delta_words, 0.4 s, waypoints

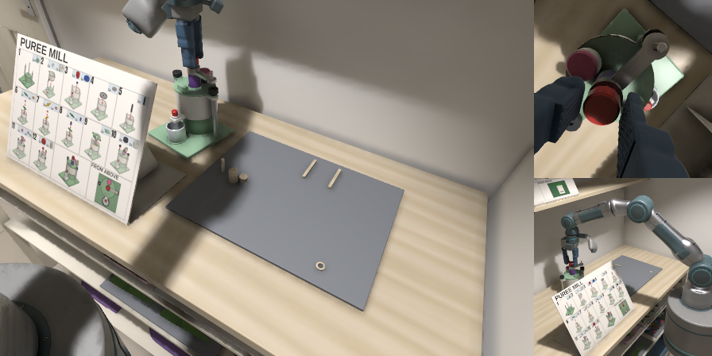R -171 330 772, 0 100 1, -17 1 -98, 35. Base. Camera 546, 4 68 73, 100 -6 0

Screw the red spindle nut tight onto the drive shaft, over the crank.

R right 14 down 1 away 5 ccw 55 tipright 1 B500500500
